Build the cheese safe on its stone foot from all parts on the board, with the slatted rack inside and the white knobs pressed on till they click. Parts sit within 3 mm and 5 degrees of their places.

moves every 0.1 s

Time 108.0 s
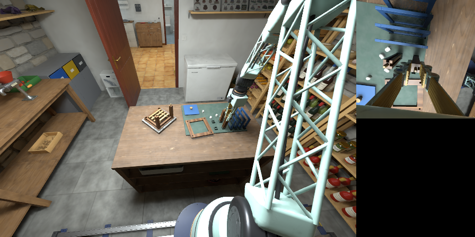C547 R602676421500600500510500400025e585490363 E495547

hold
hold
R499484500
R497468501
R485457505500498500500
R472460511499496500500
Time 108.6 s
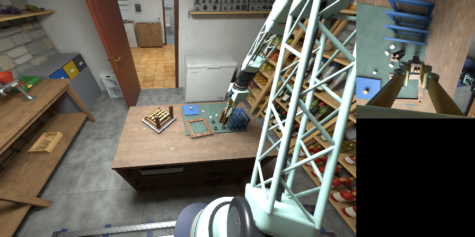C547 R600665422500600501511501401025e582483357 E495547

R461465515499494499500
R456470516499493500500
R453475517500493501500
R452477519500493501500
R451478518500493501500
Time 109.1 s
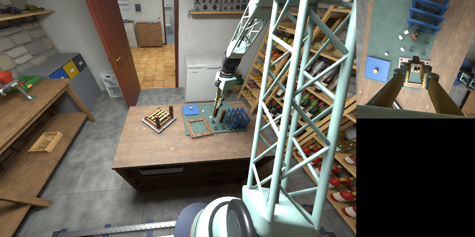C547 R574647432502600500524499403025e565476353 E495547

R450480518500493502500
R450482518500492502500
R450482519500492502500
R450483519501493501500
R451484519501493501500
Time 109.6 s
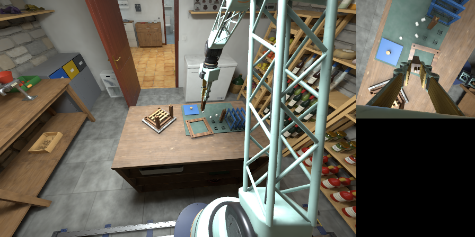C547 R550639440501600500535499406025e550475353 E495547

R450484518500492501500
R450484519500492502500
R450485519501493502500
R449485519501493502500
R449487519501493501500
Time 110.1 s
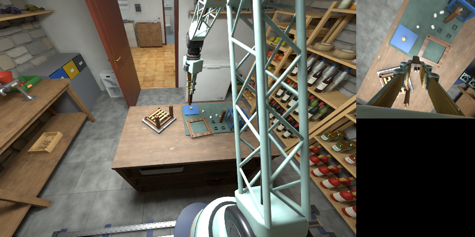C547 R521629451501600500549499413025e536478355 E495547

R449488520500493501500
R449489520501492501500
R449491520501492502500
R449493519501492502500
R449496519501493501500
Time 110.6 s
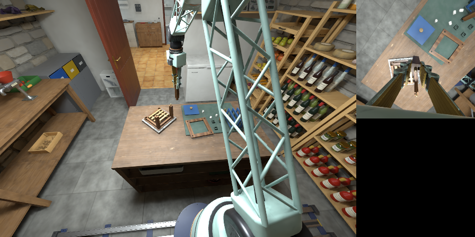C547 R493624461501600499561499421025e522485360 E495547

R448499520501493501500
R447503519501492501500
R448508520501492502500
R450515519501493502500
R453524518502493502500
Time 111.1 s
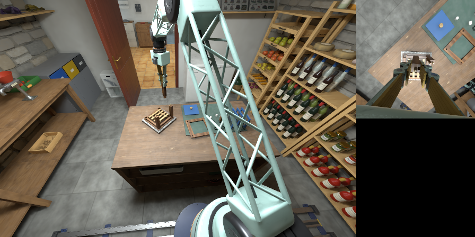C547 R468626470501600499570498429025e506500368 E495547

R458532516502494501500
R465540514502495501500
R473547511502496502500
R483552507501497502500
R491552504
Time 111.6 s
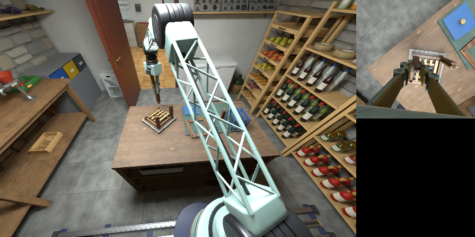C547 R450651476501600499577498436025e494519377 E495547

R497546503
R500535501
R501519500
hold
R501499499501500500500
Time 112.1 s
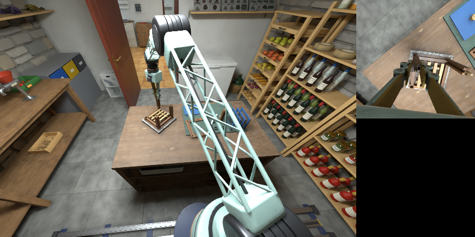C547 R450663477500600500577500436025e492527380 E495547

R501499500
hold
hold
hold
R500500500
R500502500
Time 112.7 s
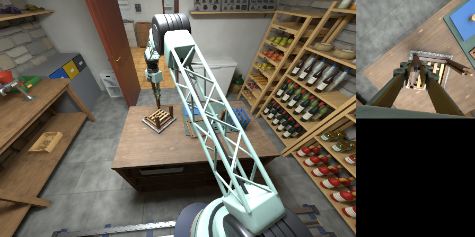C547 R450663477500600500577500436025e492526380 E495547

R500504499
R500505499
R500505500
R500505500
R500505500
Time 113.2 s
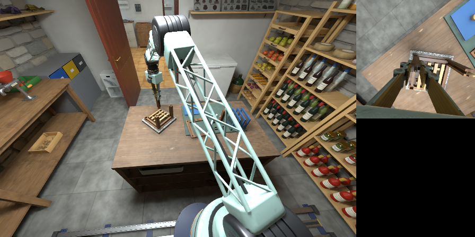C547 R450666477500600500577500436025e492527381 E495547

R500505500
R501506500
R500505500
R500505500
R500505500
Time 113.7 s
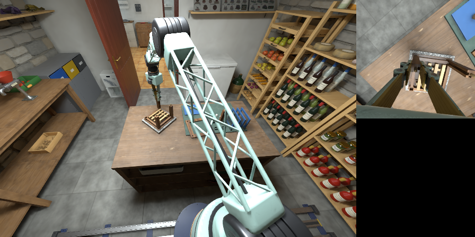C547 R450668477500600500577500436025e492528381 E495547

R500505500
R500505500
R500504500
hold
R500500500
hold
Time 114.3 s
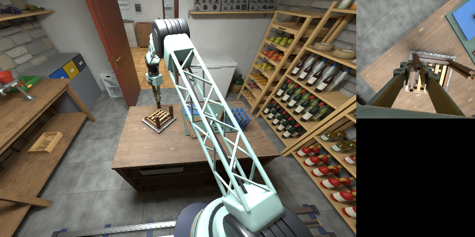C547 R450670477500600500577500436025e492529382 E495547

hold
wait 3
R500500500499500500511
hold
hold
hold
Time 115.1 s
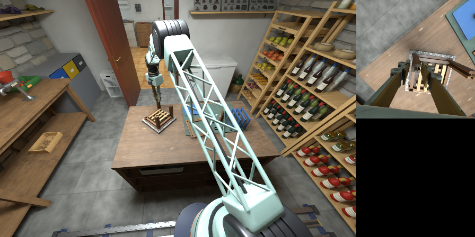C547 R450670477500600499577499436036e492530382 E495547

hold
hold
R500483500
R501466500500500500508
R504451498
R511451497500501500500
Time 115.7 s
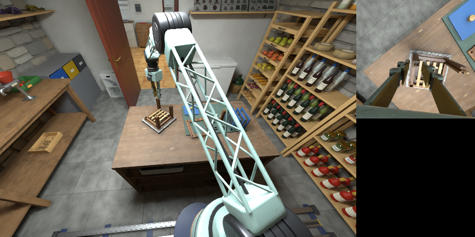C547 R450658477500600500577500436044e493523379 E495547

R528461494500504500500
R544474490499507500500
R553487488499508500500
R555494486499508500500
R556497485499508500500
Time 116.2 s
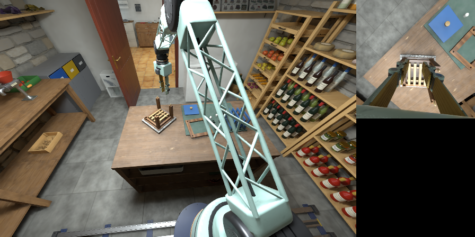C547 R472645471499600501569501428044e508505372 E495547

R556499487498508499500
R556501487498508499500
R555502487499508498500
R556503486499508498500
R555504487499509499500
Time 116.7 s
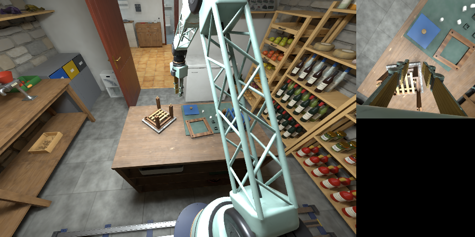C547 R502646464499600501557501418044e524494369 E495547

R556505486499509499500
R556505486499508499500
R555506487499508498500
R555506487499508498500
R555506487499508499500
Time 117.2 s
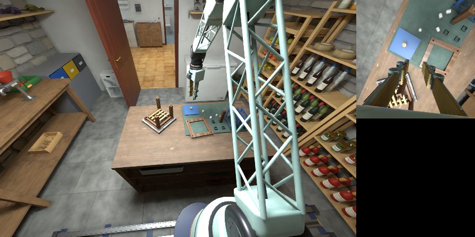C547 R532649457499600501544501410044e541489366 E495547

R555505486499508499500
R555506487499508498500
R555507487499508498500
R555506487500508499500
R555506487500508499500
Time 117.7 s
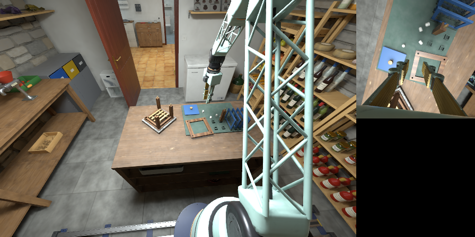C547 R562652450499600500530501404044e558486364 E495547

R555506486499508498500
R555507487499508498500
R555507487499508499500
R553505487500508499500
R545505489500507498500
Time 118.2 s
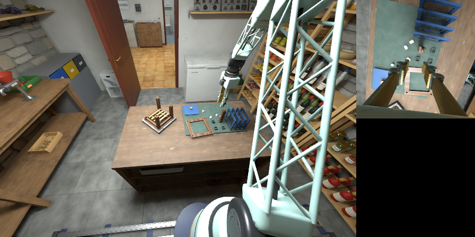C547 R588655444499600500516500401044e575487362 E495547

R533504491500505498500
R518502496
R506501499
hold
hold
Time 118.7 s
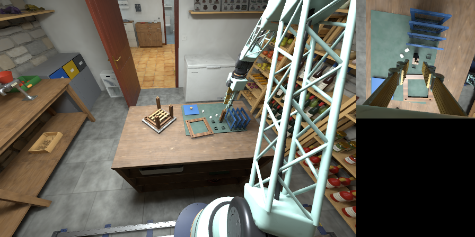C547 R600656441500600500510500401044e580487361 E495547

R499513500
R499526500
R500537501
R500538500
R500532500
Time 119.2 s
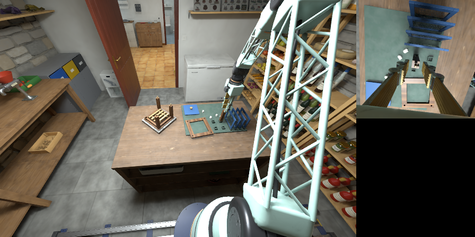C547 R600668441500600500511500401044e582495368 E495547

R500523500
R500511500
hold
hold
R500499499500501500460
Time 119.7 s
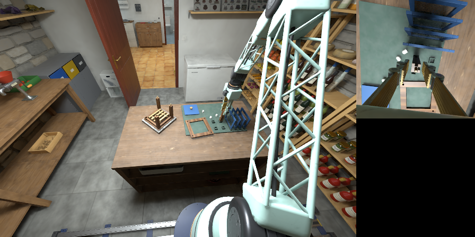C547 R600676441500600500511500401044e582498371 E495547

R500500500500501500460
R500500500500500500460
R500500500500499500460
hold
hold
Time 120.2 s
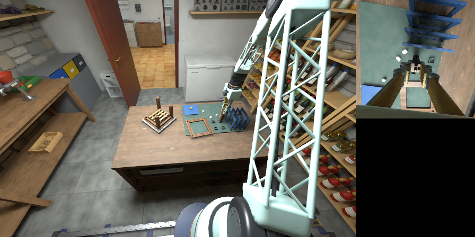C547 R600676441500600500510500401025e582498371 E495547

hold
hold
R499484500
R498467500
R491453500
R483452501499498500500
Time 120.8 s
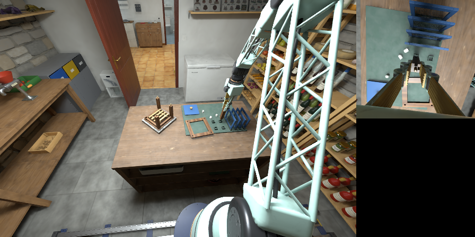C547 R599664441500600501510501401025e580491365 E495547

R472456501499496500500
R463460501499495500500
R456467501499495500500
R452471501499494501500
R450474501499494501500
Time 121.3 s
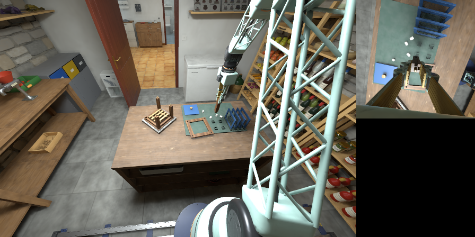C547 R579644441502600501519500402025e566479356 E495547

R449477501499493501500
R448480502499493501500
R448482502499494501500
R447484502500494502500
R447485501500493502500
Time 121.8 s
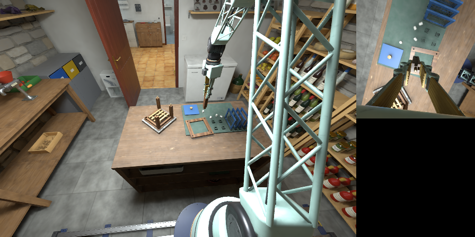C547 R551633442502600500531499405025e551474351 E495547

R447486501500493502500
R446487501500493501500
R445488501500493501500
R445488501500493501500
R446489501500494502500
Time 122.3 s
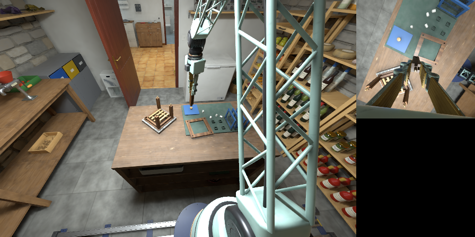C547 R523626442502600501543500410025e536472348 E495547

R446490501499494502500
R445491502500493502500
R445493502500493501500
R446493501500493501500
R445494501500493501500
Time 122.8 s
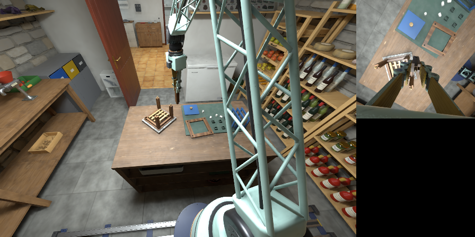C547 R496622443502600500552499415025e521474347 E495547

R445496501500493502500
R445498501500493502500
R445501502500493502500
R445503502500493501500
R445506502501493501500
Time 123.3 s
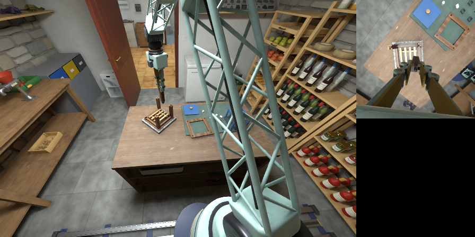C547 R464620443502600499564498423025e505481349 E495547

R446510501501494502500
R447514501501494502500
R449520501501493502500
R453527501501494501500
R458534502501495501500
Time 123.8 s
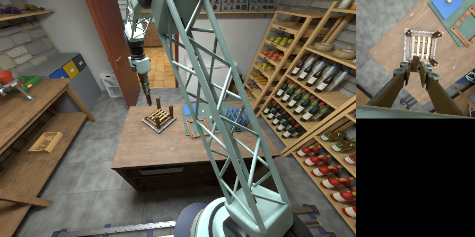C547 R439627444502600500572498431025e489492353 E495547

R465542502501496502500
R473548501501496502500
R482551501501497502500
R490551500
R497545500
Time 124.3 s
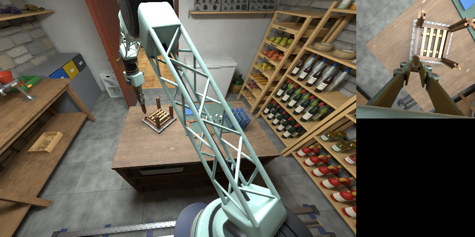C547 R423654444502600500577498436025e477508360 E495547

R500534500
R501518501
R501506500
hold
hold
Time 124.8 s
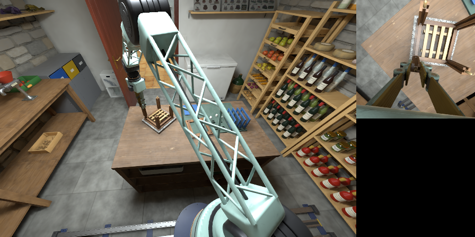C547 R422663444501600501577500436025e476512362 E495547

R500501500
R501503500
R501504500
R501505500
R500504500
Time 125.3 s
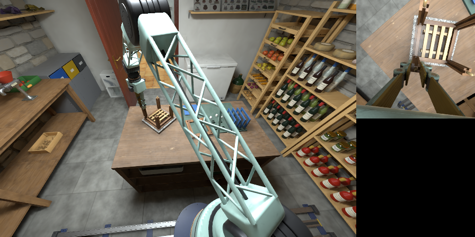C547 R423664444501600500577500436025e475513363 E495547

R500505500
R500505500
R500505500
R500505500
R500505500
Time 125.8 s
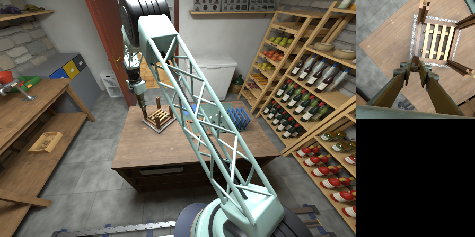C547 R423667444501600501577500436025e475514363 E495547

R500505500
R500505500
R500505500
R500505500
R500504500
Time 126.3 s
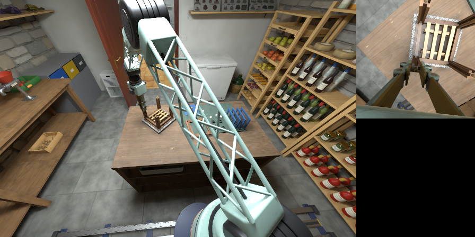C547 R423670444501600500577500436025e474516364 E495547

R500503500
hold
hold
R500500500
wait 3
R500500500500500500511
hold
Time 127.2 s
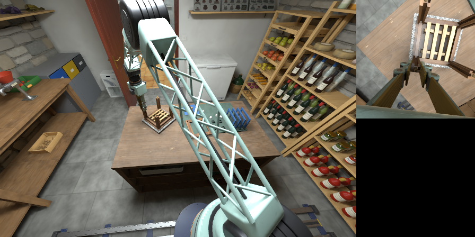C547 R423670444501600500577500436025e474516364 E495547

hold
hold
hold
hold
hold
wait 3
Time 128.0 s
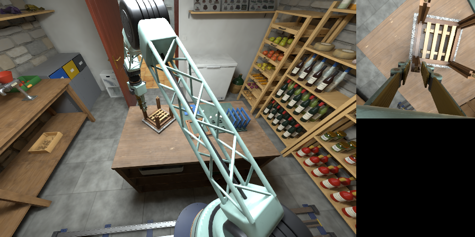C547 R423670444501600500577500436036e474516364 E495547

R500485500
R500469500
R503454499500499501500
R508452500500499500485
R525462499499497500500
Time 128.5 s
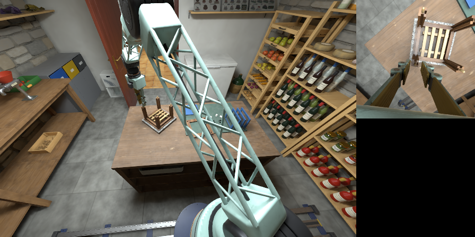C547 R424656444500600501577501436036e479506359 E495547

R542475498499495500500
R554488498499494500500
R555494497499494499500
R554499497499494499500
R555501498499494499500
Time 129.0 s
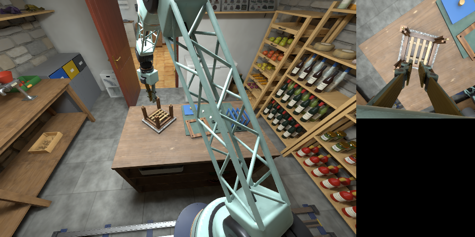C547 R450646443499600501584502445021e495493357 E495547

R556502497499494499500
R555503497499493498500
R555504497499493498500
R555504497499494498500
R555505497499494498500
